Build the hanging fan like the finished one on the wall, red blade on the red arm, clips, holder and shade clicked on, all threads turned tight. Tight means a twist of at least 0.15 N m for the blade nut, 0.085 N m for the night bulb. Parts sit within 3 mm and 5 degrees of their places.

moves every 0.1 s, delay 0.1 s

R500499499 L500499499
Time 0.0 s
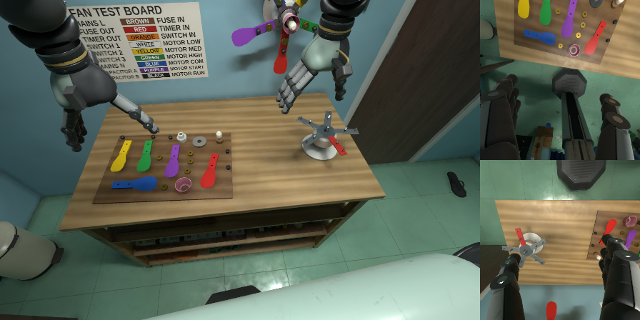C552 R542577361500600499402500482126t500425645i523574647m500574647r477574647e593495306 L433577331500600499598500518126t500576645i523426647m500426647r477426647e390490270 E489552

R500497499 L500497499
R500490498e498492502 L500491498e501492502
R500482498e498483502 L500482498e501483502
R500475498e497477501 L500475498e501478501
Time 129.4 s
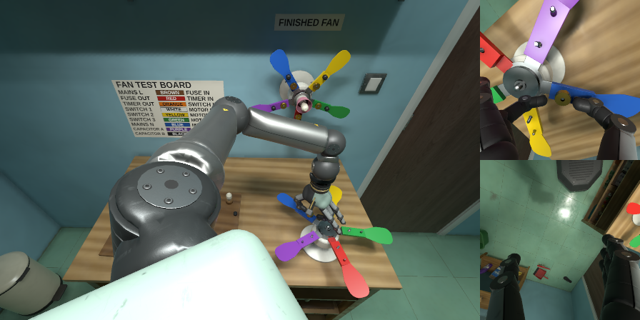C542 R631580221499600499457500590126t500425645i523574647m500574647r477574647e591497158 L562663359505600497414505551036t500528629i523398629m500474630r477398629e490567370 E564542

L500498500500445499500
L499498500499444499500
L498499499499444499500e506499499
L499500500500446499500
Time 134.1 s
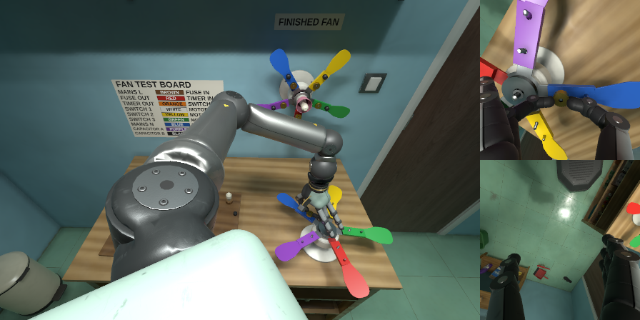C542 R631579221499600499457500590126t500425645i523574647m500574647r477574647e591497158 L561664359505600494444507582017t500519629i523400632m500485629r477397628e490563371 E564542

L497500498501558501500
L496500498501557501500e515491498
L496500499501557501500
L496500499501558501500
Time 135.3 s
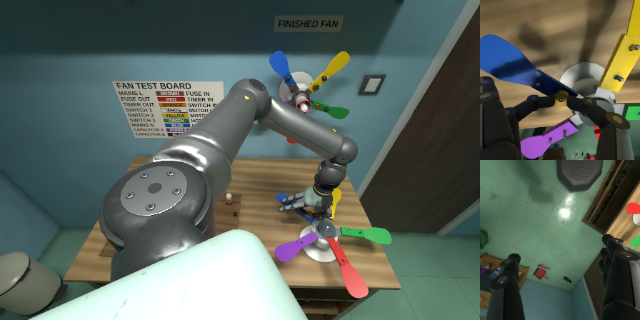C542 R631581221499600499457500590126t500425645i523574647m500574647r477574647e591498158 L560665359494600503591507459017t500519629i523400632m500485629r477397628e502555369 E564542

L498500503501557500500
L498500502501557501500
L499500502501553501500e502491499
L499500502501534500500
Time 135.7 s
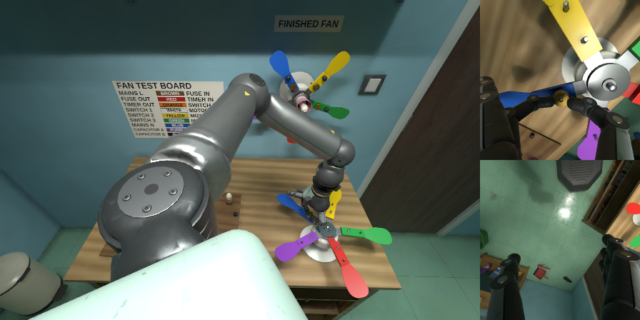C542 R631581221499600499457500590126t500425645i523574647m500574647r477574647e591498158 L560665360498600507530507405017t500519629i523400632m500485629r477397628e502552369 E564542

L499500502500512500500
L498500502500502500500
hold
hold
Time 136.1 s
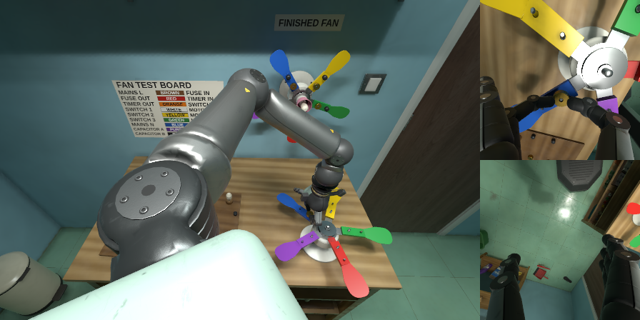C542 R631580221499600499457500590126t500425645i523574647m500574647r477574647e591497158 L560664360499600507509507401017t500519629i523400632m500485629r477397628e501550369 E564542

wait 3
L499500501501498500500t500492496i500498498m500511494
Lt500499500i500499500m500501500
L499500502500498500500t500501500i500501500m500499500
L499500501500495500500t500501500i500501500
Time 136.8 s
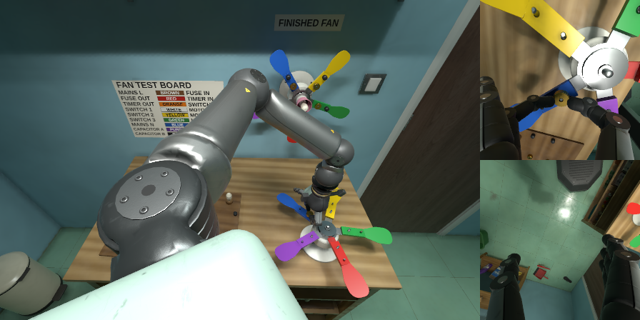C542 R631580221499600499457500590126t500425645i523574647m500574647r477574647e591497158 L560664360499600507510507401017t500520629i523400632m500485630r477397628e502550369 E564542

L498499501500476499500t500501499m500498500
L498497500500456499500t500501499i500499500m500498500
L498497500500445499500t500505499m500495500
L499498499500442500500t500508500i500498499m500492501e505507498
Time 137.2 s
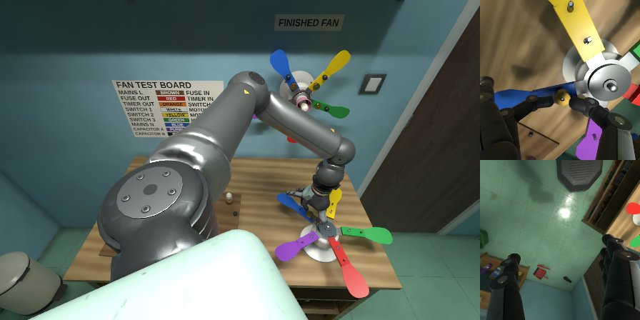C542 R631580221499600499457500590126t500425645i523574647m500574647r477574647e591497158 L560664360497600506552507415022t500523629i523400631m500483629r477397628e501551369 E564542

L499499499499443500500i500498499m500492501r500501500
L499499498499443499500t500503500i500498498
L499499498500443499500
L499499498500444500500t500499500i500498498r500499500
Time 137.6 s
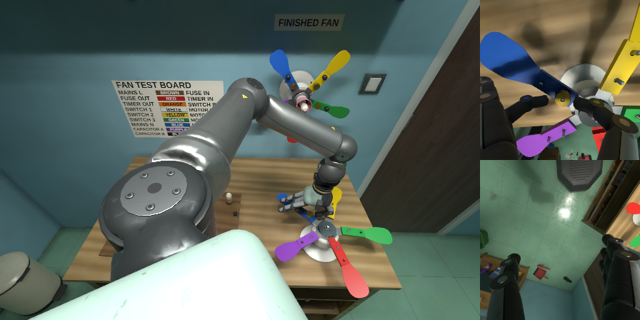C542 R631580221499600499457500590126t500425645i523574647m500574647r477574647e591497158 L559664359494600501598506484036t500529629i523399631m500475630r477398629e501555369 E564542

L499499497499444500500t500499500i500497497r500500501e499505500
L500499497499443499500r500500501
L500499498500442500500r500501501
L500499498500443500500
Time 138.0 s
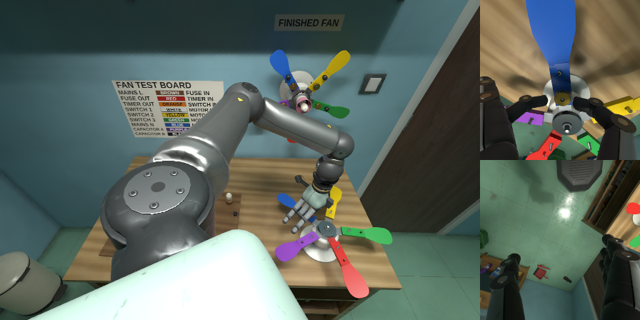C542 R631580221499600499457500590126t500425645i523574647m500574647r477574647e591497158 L560664359495600496577507563035t500528629i523400631m500475630r477397629e499558369 E564542

L500499499500443499500
L500499499499442499500r500499499
L500499499499443500500e493505501
L500499498500444500500
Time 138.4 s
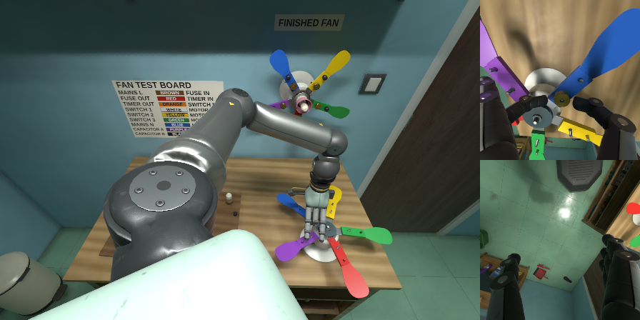C542 R631580221499600499457500590126t500425645i523574647m500574647r477574647e591497158 L560663359500600493503507600035t500528629i523400631m500475630r477399631e494562370 E564542

L500499498500443499500
L500500499499443499500
L500499499499443499500
L500499500500444500500e497502500
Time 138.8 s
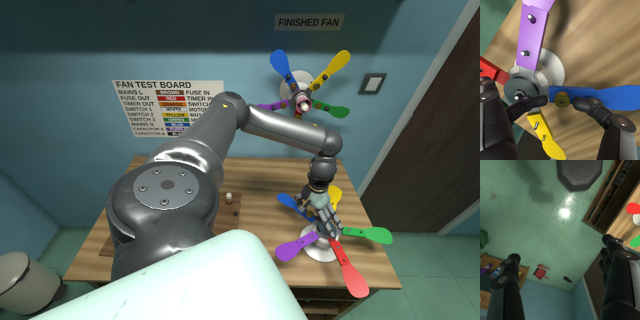C542 R631580221499600499457500590126t500425645i523574647m500574647r477574647e591497158 L561663359505600496427507568035t500528629i523400631m500475630r477399631e490564371 E564542

L500499500499443500500
L500499499499442499500
L499500499500443500500
L499499499500444500500
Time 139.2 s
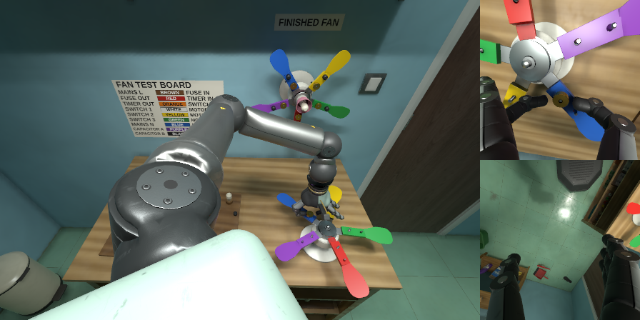C542 R631580221499600499457500590126t500425645i523574647m500574647r477574647e591497158 L561663359507600501401507489035t500528629i523400631m500475630r477399631e488566371 E564542

L499500499500443499500e507505498
L498501500500447499500
L499501499500467500500
L499501499
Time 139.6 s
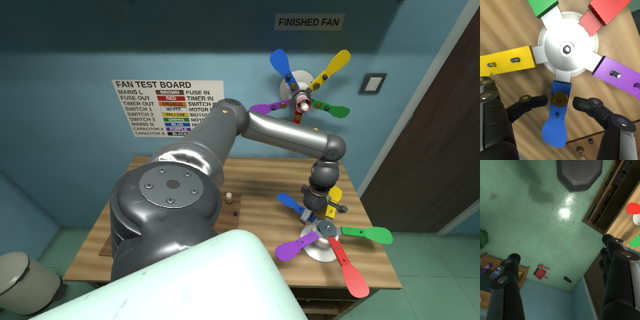C542 R631580221499600499457500590126t500425645i523574647m500574647r477574647e591497158 L561664359505600506437508422035t500528629i523400631m500475630r477399631e490568370 E564542

L500500499
hold
hold
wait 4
L499499501t500496500i500498498m500503500
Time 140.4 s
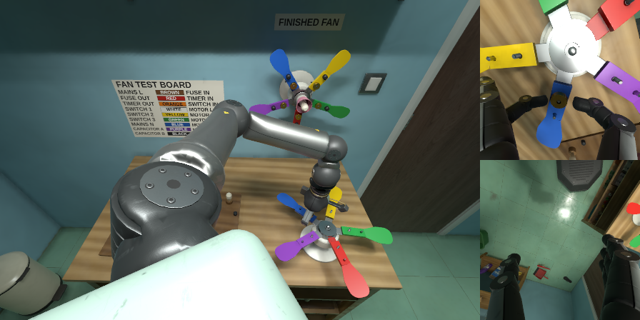C542 R631580221499600499457500590126t500425645i523574647m500574647r477574647e591497158 L561664359504600506441507420035t500528629i523400631m500475630r477399631e491569370 E564542

L499499503500501500500t500493500m500507500
Lt500490500m500510500
Lt500499499m500503499r500499499
Lt500495497i500499499m500509495r500501501
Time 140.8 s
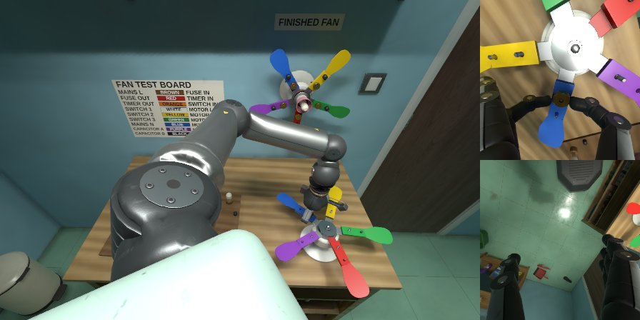C542 R631580221499600499457500590126t500425645i523574647m500574647r477574647e591497158 L561664360504600506440507420022t500521629i523401632m500482630r477399631e490569370 E564542

Lt500491495i500502502m500515491r500504503
Lt500486493i500505504m500520488r500506505
Li500506505m500517491r500507506
L499500499t500486493i500506505m500519490r500506505
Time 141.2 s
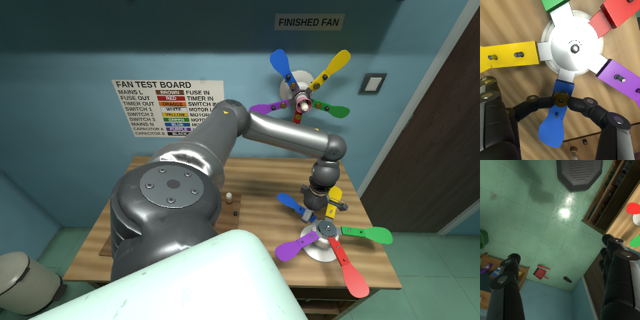C542 R631580221499600499457500590126t500425645i523574647m500574647r477574647e591497158 L561664360504600506440507420018t500520628i523404635m500485628r477403634e490569370 E564542

Lt500485493i500506504m500520489r500506504
Lr500504503
Lt500485492m500521488r500503502
Li500494496r500495496
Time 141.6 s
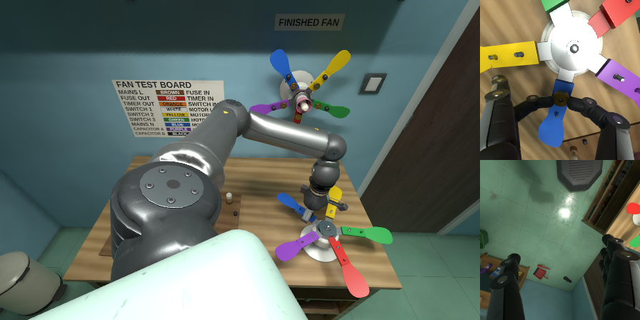C542 R631580221499600499457500590126t500425645i523574647m500574647r477574647e591497158 L561664360504600506440507421017t500519628i523414642m500484629r477412640e491569370 E564542

Li500494496r500495496
Lr500493495
Li500495496r500490492
Li500494495r500491492
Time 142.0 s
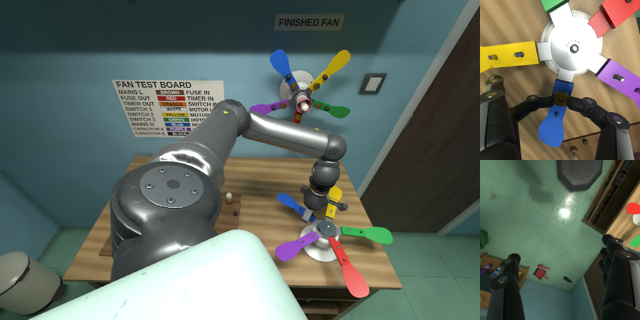C542 R631580221499600499457500590126t500425645i523574647m500574647r477574647e591497158 L561664360504600506440507421017t500519629i523409639m500484629r477405636e491569370 E564542

Li500493494r500495496
Li500491492r500495496
hold
hold
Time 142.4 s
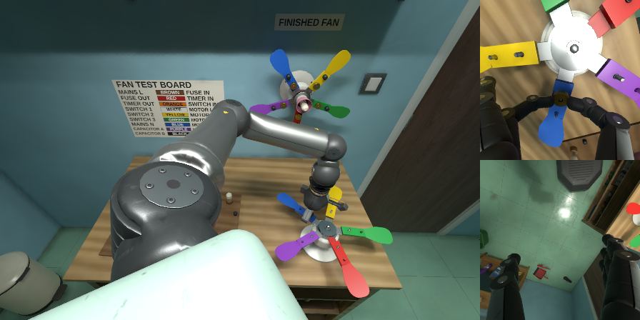C542 R631580221499600499457500590126t500425645i523574647m500574647r477574647e591497158 L561664360504600506440507421017t500519629i523401632m500484629r477399631e491569370 E564542

hold
L499501499500523500500
L500501499500547500500
L500501498500557500500e496493502
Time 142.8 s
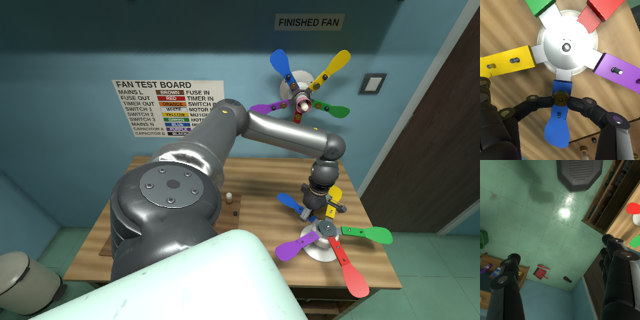C542 R631580221499600499457500590126t500425645i523574647m500574647r477574647e591497158 L561664360505600505423507436017t500519629i523398629m500484629r477397629e490568370 E564542

L500501498501557500500
L500501497501558500500
L499501497501558500500
L499501497500558500500
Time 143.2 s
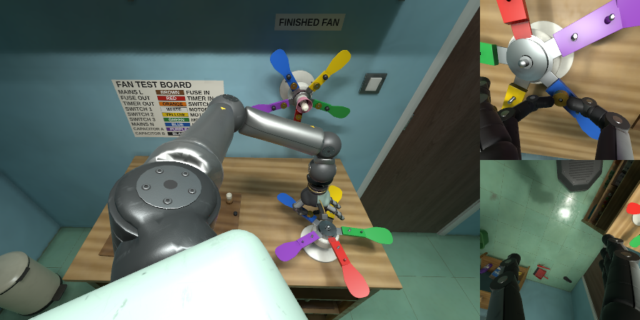C542 R631579221499600499457500590126t500425645i523574647m500574647r477574647e591497158 L561664360507600499401507516017t500519629i523398629m500484629r477397629e488566371 E564542

L498501496500558501500e510494499
L498501496501557501500e511493499
L498501496501558500500e512494499
L497501497501558500500e511494499
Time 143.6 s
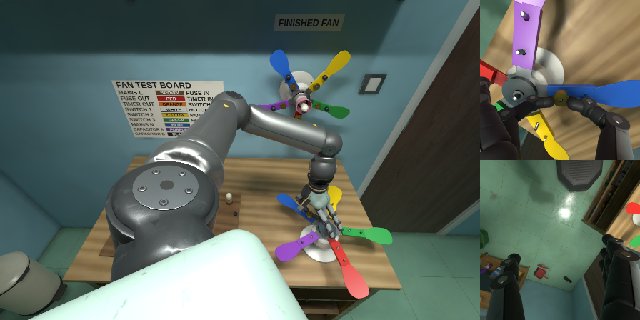C542 R631580221499600499457500590126t500425645i523574647m500574647r477574647e591497158 L561664359504600494447507585017t500519629i523398629m500485629r477397629e490563370 E564542

L497501497501557501500
L496501497501557501500
L496501498500557501500
L496501498500558501500
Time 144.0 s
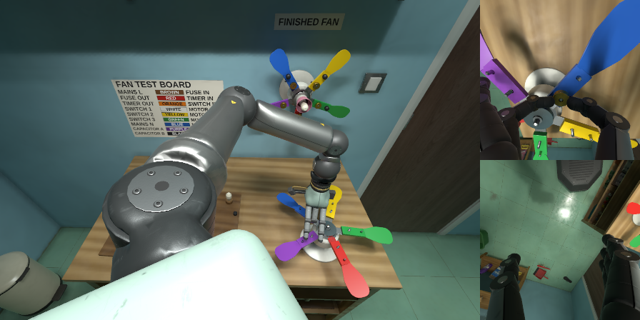C542 R631579221499600499457500590126t500425645i523574647m500574647r477574647e591497158 L561664359499600493529507595017t500519629i523398629m500485629r477397629e495560370 E564542

L496501498501557500500
L496501499501558500500e513490497
L496501499501558501500
L496501500501557501500
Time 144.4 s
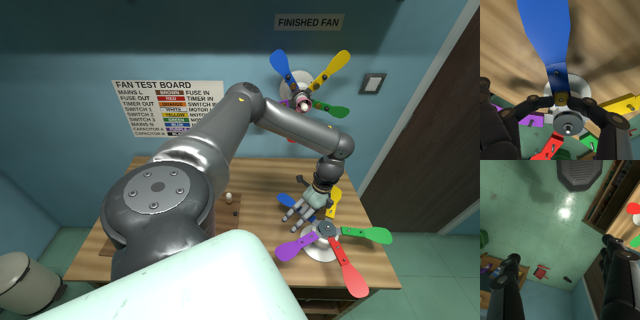C542 R631580221499600499457500590126t500425645i523574647m500574647r477574647e591498158 L560664359494600497591506541017t500519629i523398629m500485629r477397629e499558369 E564542

L497501500501558501500
L497501500501557501500
L497501500501558500500
L497501500500558500500e504491500
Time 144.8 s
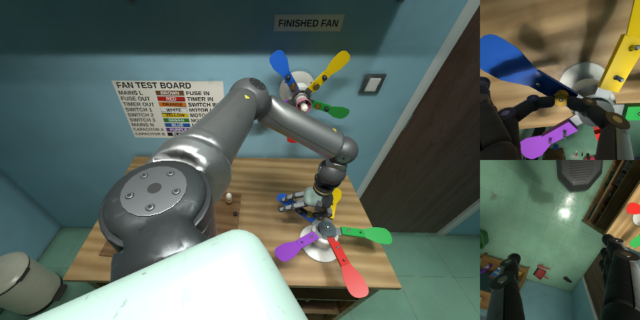C542 R631580221499600499457500590126t500425645i523574647m500574647r477574647e591498158 L560665359494600503591507458017t500519629i523398629m500485629r477397629e502555369 E564542

L498501500501557501500
L498501500501558501500
L498501500501554501500
L498501500501534500500
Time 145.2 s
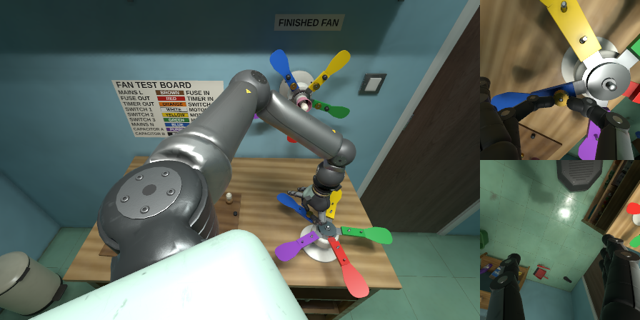C542 R631580221499600499457500590126t500425645i523574647m500574647r477574647e591497158 L560664360498600507529507404017t500519629i523398629m500485629r477397629e502550369 E564542

L498501500500513500500
hold
hold
hold
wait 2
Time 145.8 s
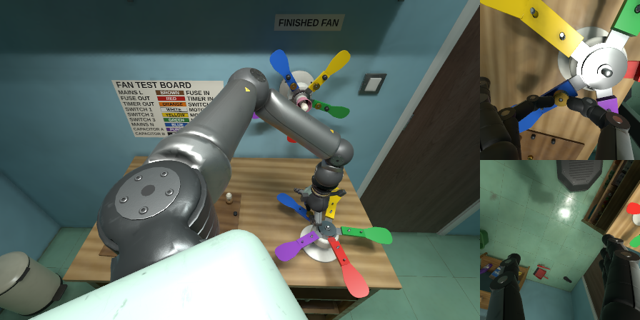C542 R631580221499600499457500590126t500425645i523574647m500574647r477574647e591497158 L560664360500600507509507401017t500519629i523398629m500485629r477397629e502549369 E564542

Lt500492496i500499500m500511494
L498501499500499500500t500499500i500501500m500501500
Lt500501500i500501500m500499500
L498501499500495500500
L498500500500477500500t500502500m500499500
L498498500500457500500t500502500m500499500
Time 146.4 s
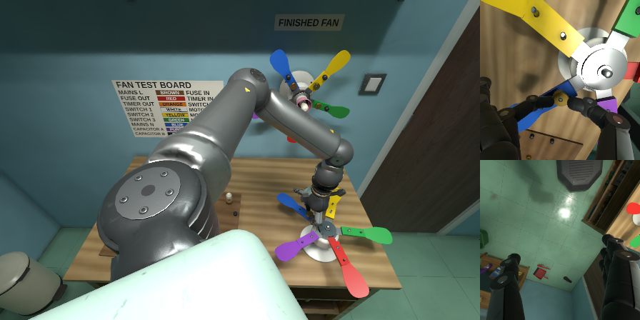C542 R631580221499600499457500590126t500425645i523574647m500574647r477574647e591497158 L560664359499600507512507401018t500520629i523399630m500484629r477397629e501549369 E564542

L498497499500446500500t500506500i500498499m500495501e506506499
L499498499500444500500t500509500i500499500m500491501
L499499499499443500500t500509500
L499499499499443499500t500504500i500499500
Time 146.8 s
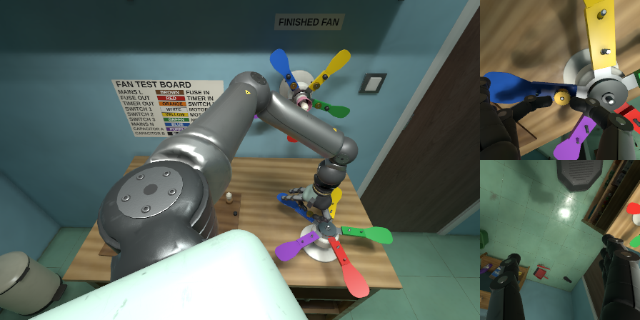C542 R631579221499600499457500590126t500425645i523574647m500574647r477574647e591497158 L560663359495600505575507435027t500524629i523398629m500480630r477397629e502552369 E564542

L498499498500442499500t500501500e499507500
L499499498500444500500t500498500
L500499498499444500500
L499500498499445500500
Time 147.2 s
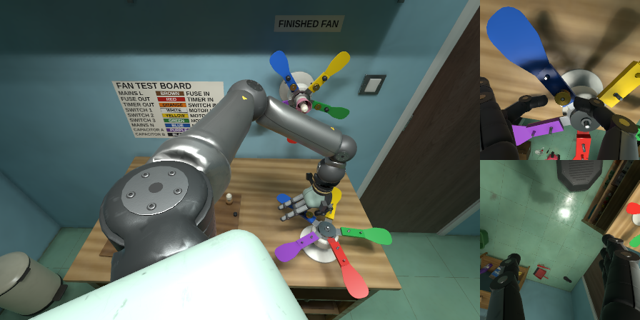C542 R631581221499600499457500590126t500425645i523574647m500574647r477574647e591498158 L560665359493600499599507515036t500528629i523397629m500475630r477397629e501557369 E564542

L500499499500443500500
L500499499500442500500
L500499499500443499500e492505502
L500499498500444499500
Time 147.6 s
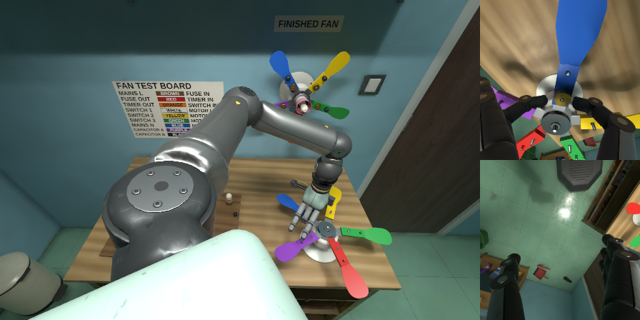C542 R631581221499600499457500590126t500425645i523574647m500574647r477574647e591498158 L560665359496600494554507584035t500527629i523397629m500475630r477397629e497561370 E564542

L500499498499444500500
L500499499499443500500
L500500500500444500500
L500500500500443499500e493504501
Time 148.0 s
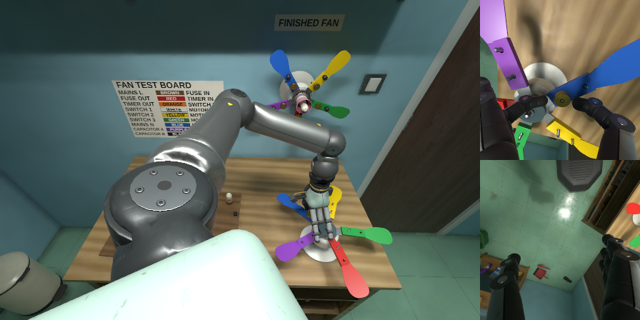C542 R631580221499600499457500590126t500425645i523574647m500574647r477574647e591497158 L561664359502600493473507596035t500527629i523397629m500475630r477397629e492563370 E564542

L500499499499443499500
L500498499499443499500
L499499500499443500500
L499499500499444500500
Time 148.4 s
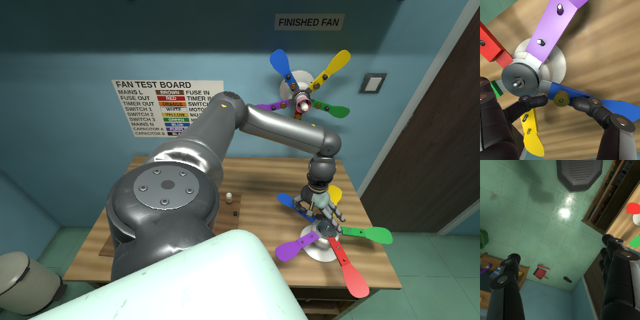C542 R631580221499600499457500590126t500425645i523574647m500574647r477574647e591497158 L561663359507600497410508542035t500527629i523397629m500475630r477397629e488564371 E564542

L500499500500443500500e503503499
L500499500500443500500
L499500500500443500500
L498501500499447500500
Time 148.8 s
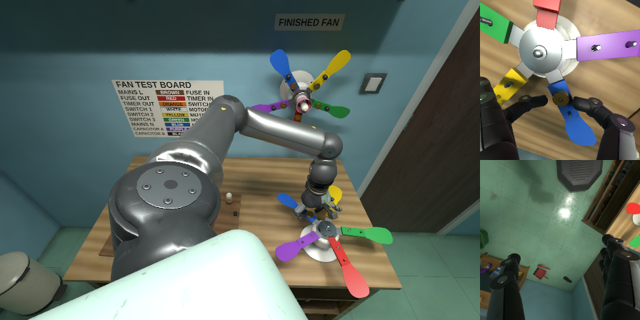C542 R631580221499600499457500590126t500425645i523574647m500574647r477574647e591497158 L561663360507600503408507461035t500527629i523397629m500475630r477397629e489567370 E564542

L499501499500467500500
L499502499500488500500
hold
hold
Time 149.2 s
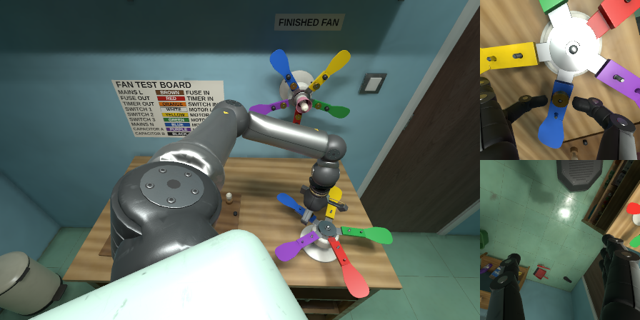C542 R631580221499600499457500590126t500425645i523574647m500574647r477574647e591497158 L561664360504600505440507421035t500527629i523397629m500475630r477397629e490569370 E564542

hold
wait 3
L499499499500501500500t500497500m500503500
Lt500493500m500507500
Lt500490500m500510500
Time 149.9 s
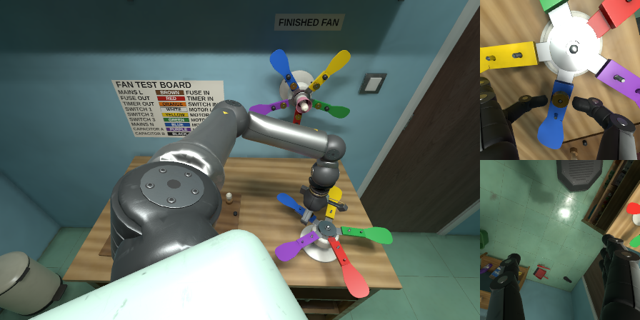C542 R631580221499600499457500590126t500425645i523574647m500574647r477574647e591497158 L561665360504600505439507421034t500527629i523397629m500475630r477397629e490569370 E564542

Lt500497499i500501501m500505498r500502501
L500499500t500502500i500501500m500501500r500501500
Lt500503500m500502500
Lt500496497i500502501m500511496r500502502
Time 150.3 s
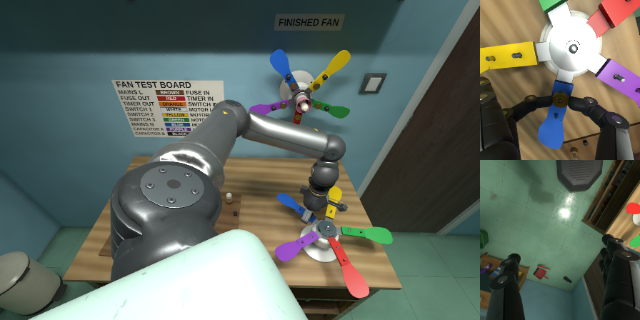C542 R631580221499600499457500590126t500425645i523574647m500574647r477574647e591497158 L561665360504600505439507421022t500521629i523398630m500482630r477399630e490569370 E564542

L499499499t500489494i500503502m500519490
Lt500485492i500504503m500523486r500505504
Li500505504m500520488r500506505
Lt500486493i500503503m500522487r500506505
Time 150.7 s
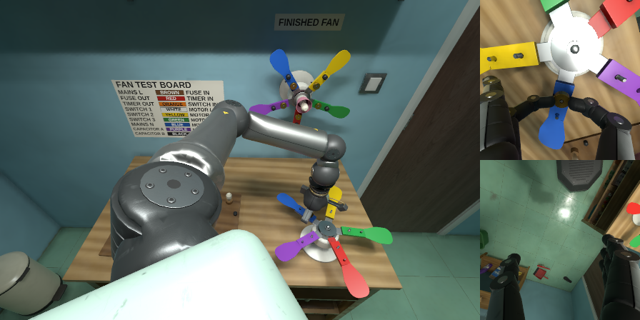C542 R631580221499600499457500590126t500425645i523574647m500574647r477574647e591497158 L561665360504600505439507421017t500521628i523406636m500486629r477401632e490569370 E564542

Li500502501r500507505
Li500495496r500493494
Li500492494r500491492
Li500490492
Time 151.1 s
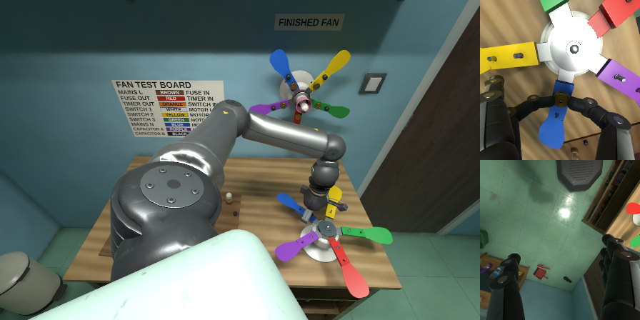C542 R631580221499600499457500590126t500425645i523574647m500574647r477574647e591497158 L561664360504600505439507421017t500520628i523409639m500485630r477407636e490569370 E564542

Li500491492
Li500493494
hold
hold
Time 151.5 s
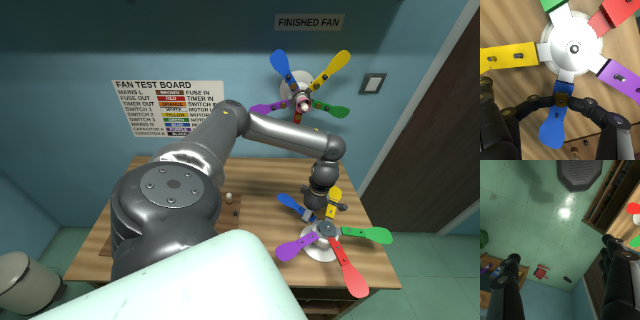C542 R631580221499600499457500590126t500425645i523574647m500574647r477574647e591497158 L561664360504600505439507421017t500520628i523399630m500485630r477397628e490569370 E564542

hold
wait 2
L499500498501524500500
L499500497501548500500e497493502
L499500497501556500500
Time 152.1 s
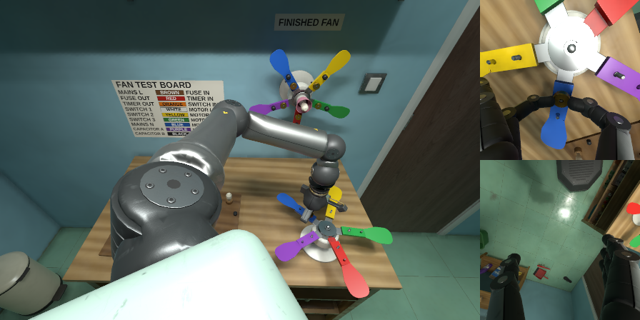C542 R631580221499600499457500590126t500425645i523574647m500574647r477574647e591497158 L561664360505600505429507430017t500520628i523396628m500485630r477397628e490569370 E564542

L499500497500558500500
L499500496500556500500
L498500496501558501500
L498500496501557501500e506493500
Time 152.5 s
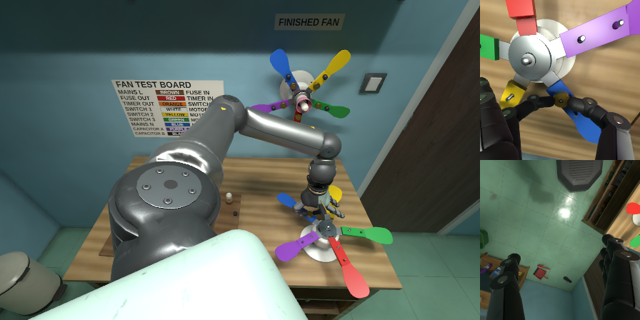C542 R631580221499600499457500590126t500425645i523574647m500574647r477574647e591497158 L561664359507600500400507507017t500520628i523396628m500485630r477397628e488566370 E564542

L498500496501558501500e507492500
L497500496500557500500e510495499
L497500496500557500500e509494499
L497500497501557500500i500499499
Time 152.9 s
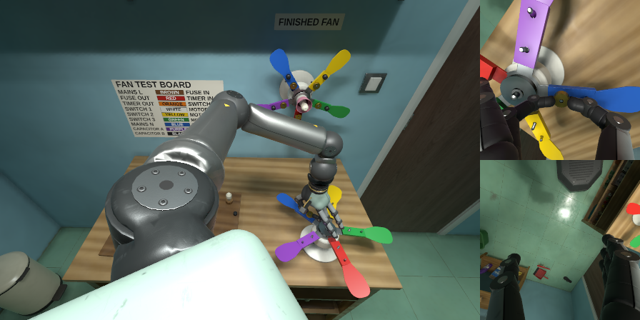C542 R631580221499600499457500590126t500425645i523574647m500574647r477574647e591497158 L561664359504600495440507579017t500520629i523396628m500486630r477397628e491563370 E564542

L497500498501557501500
L497500498501557501500
L496500499501558501500
L496500499501557500500
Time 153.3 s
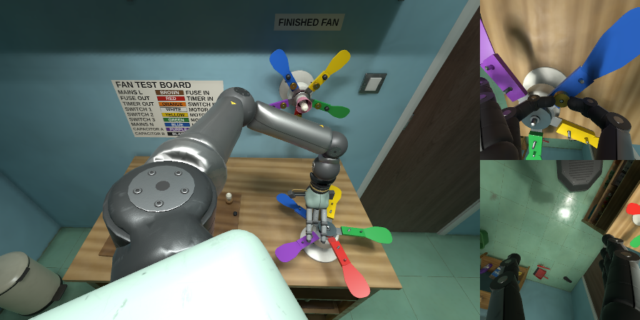C542 R631580221499600499457500590126t500425645i523574647m500574647r477574647e591497158 L560664358499600494519506598017t500520629i523396628m500486630r477397628e495561370 E564542

L497500500501556500500e513492498
L497500500501556501500
L497500500501557501500
L498500500501556501500
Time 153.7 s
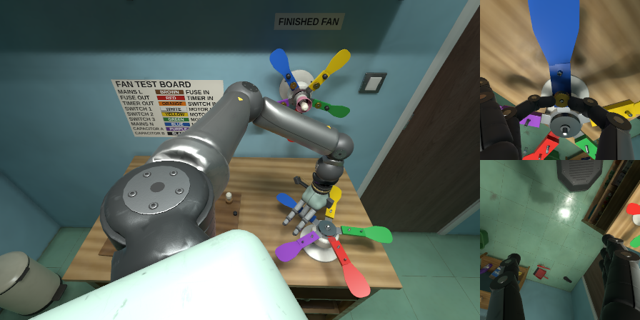C542 R631579221499600499457500590126t500425645i523574647m500574647r477574647e591497158 L560664359495600497586506550017t500520629i523396628m500486630r477397628e499557369 E564542

L498500501501558501500
L498500501501557500500e509490499
L499500501500557500500
L499500500501556501500
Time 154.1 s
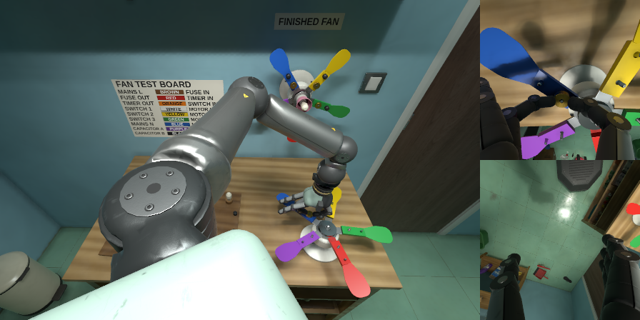C542 R631579221499600499457500590126t500425645i523574647m500574647r477574647e591497158 L560664359494600503595506468017t500520629i523396628m500486630r477397628e502553369 E564542

L499500500501557501500
L500500500501557500500
L500500500501553500500
L499500499500532500500
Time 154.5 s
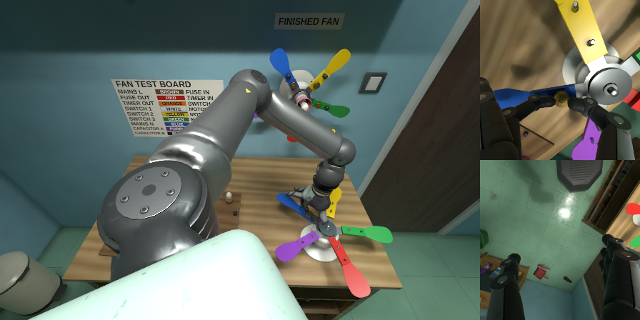C542 R631579221499600499457500590126t500425645i523574647m500574647r477574647e591497158 L560664359498600507538507408017t500520629i523396628m500486630r477397628e502550369 E564542

L499500499500512500500
hold
hold
hold
